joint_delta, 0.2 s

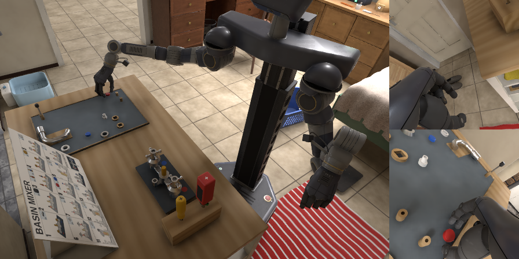R joints 95 69 -62 46 87 -74 -60, 332 -708 867, 0 0 -100, 100 0 0, 36, tips 15 22 125, 23 73 125, 6 72 125, -10 40 66, -21 39 59. L joints 80 32 -38 130 47 -113 -5, 346 349 956, 0 0 -100, -100 0 0, 18, tips 15 -24 125, 15 -69 125, 6 -44 74, -10 -40 66, -22 -39 59. Torso joints 539. Base. Camera 937 320 1693, -58 -43 -70, -62 78 4

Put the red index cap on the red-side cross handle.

R498495501496498504495499t500500500i500500500m500500500r500500500l500500500 L500500500500500500500499t500500500i500501500m500501500r500500500l500500500 B500500500
